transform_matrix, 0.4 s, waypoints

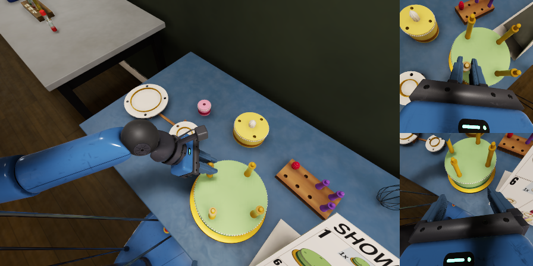R 227 -90 190, 42 57 -71, 81 -59 0, 94. L 334 128 167, 59 -31 -74, -48 -88 -1, 19. Base. Camera 224 -34 669, 23 46 -86, 88 -48 -2
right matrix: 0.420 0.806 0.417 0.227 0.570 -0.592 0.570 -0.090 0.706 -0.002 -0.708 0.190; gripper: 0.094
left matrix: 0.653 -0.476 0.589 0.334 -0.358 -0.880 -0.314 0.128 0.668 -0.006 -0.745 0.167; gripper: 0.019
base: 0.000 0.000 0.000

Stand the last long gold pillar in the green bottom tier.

left matrix: 0.655 -0.476 0.586 0.334 -0.358 -0.879 -0.314 0.127 0.665 -0.004 -0.747 0.161; gripper: 0.000
